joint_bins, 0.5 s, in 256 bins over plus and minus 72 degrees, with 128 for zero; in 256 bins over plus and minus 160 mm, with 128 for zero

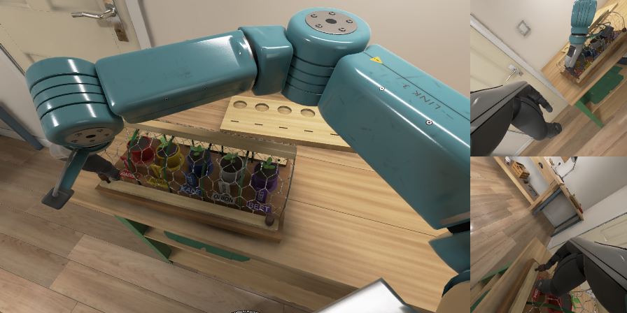R joints 111 1 -91 96 62 -69 49, 497 132 85, 13 -10 -99, 65 76 1, 14, tips 15 26 124, 15 67 125, 7 43 74. L joints 115 84 -64 107 111 -88 -11, 448 382 238, 0 0 -100, -77 64 0, 15, tips 15 -25 124, 15 -68 125, 6 -43 74. Torso joints 174. Base. Head -20 50. Camera 200 -27 401, 60 -22 -77, -34 -94 0

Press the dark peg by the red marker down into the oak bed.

127 128 127 128 126 129 128 42 128 128 128 129 129 128 128 128 128 128 128 128 128 128 128 128 41 128 128 128 128 128 128 128 128 128 128 128 128 128 128 128
